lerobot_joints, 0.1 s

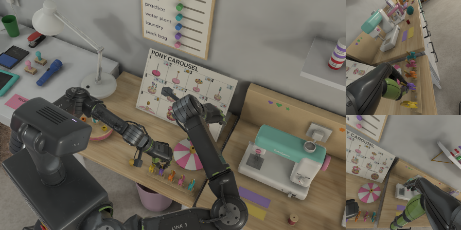R joints 109 38 -75 106 -103 98 -115, 484 -130 360, 0 0 -100, 100 0 0, 96, tips 15 -12 123, 21 106 124, 4 106 125, -13 107 122, -28 104 102. L joints 63 29 -82 116 40 -68 46, 412 -17 49, 0 0 -100, -74 68 0, 0, tips 15 -38 124, 16 -55 126, 6 -44 67, -10 -41 59, -21 -41 54. Torso joints 356. Base. Camera -104 -564 1329, 45 43 -78, 72 -69 3
{"right_j1.pos": 109.0, "right_j2.pos": 38.1, "right_j3.pos": -74.6, "right_j4.pos": 105.8, "right_j5.pos": -102.5, "right_j6.pos": 97.7, "right_j7.pos": -115.1, "right_grip.pos": 100, "right_thumb_x.pos": 14.9, "right_thumb_y.pos": -12.0, "right_thumb_z.pos": 123.1, "right_index_x.pos": 21.1, "right_index_y.pos": 105.6, "right_index_z.pos": 124.2, "right_middle_x.pos": 3.9, "right_middle_y.pos": 106.3, "right_middle_z.pos": 125.3, "right_ring_x.pos": -12.5, "right_ring_y.pos": 106.7, "right_ring_z.pos": 121.6, "right_little_x.pos": -28.2, "right_little_y.pos": 104.4, "right_little_z.pos": 102.2, "left_j1.pos": 62.8, "left_j2.pos": 29.0, "left_j3.pos": -81.8, "left_j4.pos": 116.3, "left_j5.pos": 40.4, "left_j6.pos": -68.0, "left_j7.pos": 45.9, "left_grip.pos": 0, "left_thumb_x.pos": 15.4, "left_thumb_y.pos": -38.1, "left_thumb_z.pos": 124.1, "left_index_x.pos": 16.4, "left_index_y.pos": -54.5, "left_index_z.pos": 125.5, "left_middle_x.pos": 6.4, "left_middle_y.pos": -44.1, "left_middle_z.pos": 66.6, "left_ring_x.pos": -9.6, "left_ring_y.pos": -40.8, "left_ring_z.pos": 59.3, "left_little_x.pos": -21.4, "left_little_y.pos": -41.0, "left_little_z.pos": 53.7, "t1.pos": 356.0, "forward.pos": 0.0, "left.pos": 0.0, "turn_left.pos": 0.0}

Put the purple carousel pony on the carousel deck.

{"right_j1.pos": 109.0, "right_j2.pos": 38.1, "right_j3.pos": -74.6, "right_j4.pos": 105.7, "right_j5.pos": -102.5, "right_j6.pos": 97.7, "right_j7.pos": -115.1, "right_grip.pos": 100, "right_thumb_x.pos": 14.9, "right_thumb_y.pos": -12.0, "right_thumb_z.pos": 123.1, "right_index_x.pos": 21.1, "right_index_y.pos": 105.6, "right_index_z.pos": 124.3, "right_middle_x.pos": 3.9, "right_middle_y.pos": 106.3, "right_middle_z.pos": 125.3, "right_ring_x.pos": -12.6, "right_ring_y.pos": 106.7, "right_ring_z.pos": 121.6, "right_little_x.pos": -28.2, "right_little_y.pos": 104.3, "right_little_z.pos": 102.2, "left_j1.pos": 66.8, "left_j2.pos": 30.6, "left_j3.pos": -80.7, "left_j4.pos": 116.9, "left_j5.pos": 46.8, "left_j6.pos": -68.1, "left_j7.pos": 43.1, "left_grip.pos": 0, "left_thumb_x.pos": 16.2, "left_thumb_y.pos": -44.2, "left_thumb_z.pos": 122.3, "left_index_x.pos": 17.3, "left_index_y.pos": -48.9, "left_index_z.pos": 123.8, "left_middle_x.pos": 6.3, "left_middle_y.pos": -44.0, "left_middle_z.pos": 65.9, "left_ring_x.pos": -9.7, "left_ring_y.pos": -41.0, "left_ring_z.pos": 58.9, "left_little_x.pos": -21.1, "left_little_y.pos": -41.1, "left_little_z.pos": 53.3, "t1.pos": 355.7, "forward.pos": 0.0, "left.pos": 0.0, "turn_left.pos": 0.0}
